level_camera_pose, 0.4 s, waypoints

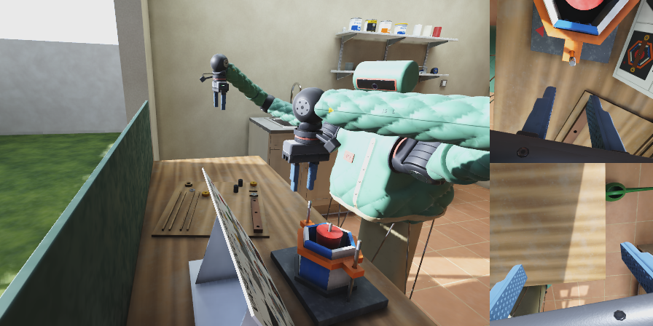R -125 169 1403, 0 100 0, -38 0 92, 110. L 161 280 654, 0 100 0, -96 0 -27, 37. Camera 1344, 1 32 95, 100 -3 0
R469542601500600500462500592110 L540570414500600500404500473037

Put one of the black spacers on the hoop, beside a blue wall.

L522581450500600500400500503037
